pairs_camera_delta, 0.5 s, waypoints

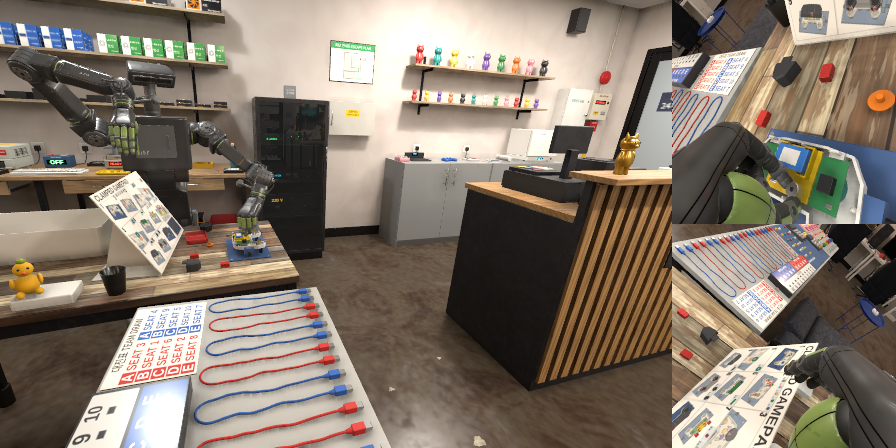R -715 -263 1105, -4 95 32, 41 31 -86, 96, tips 15 -12 123, 21 106 124, 4 106 125, -13 107 122, -28 104 102. L -344 32 1224, -3 94 34, 35 -31 88, 1, tips 15 -36 123, 16 -60 124, 6 -44 72, -10 -40 64, -21 -39 58. Base. Camera 1244, 4 -95 -32

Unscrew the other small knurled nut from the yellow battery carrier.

R: position x=+0 y=-1 z=+1 rotation rx=+0.0 ry=+0.0 rz=-0.1 | L: position x=-2 y=-2 z=+2 rotation rx=+0.8 ry=-35.7 rz=-12.2 grip=-1 thumb thumb_x=+3 thumb_y=-14 thumb_z=-4 index index_x=+2 index_y=+12 index_z=-4 middle middle_x=+0 middle_y=+0 middle_z=-6 ring ring_x=+0 ring_y=+0 ring_z=-6 little little_x=+1 little_y=-1 little_z=-4 | base forward=+0 left=+0 turn_left=+0.0
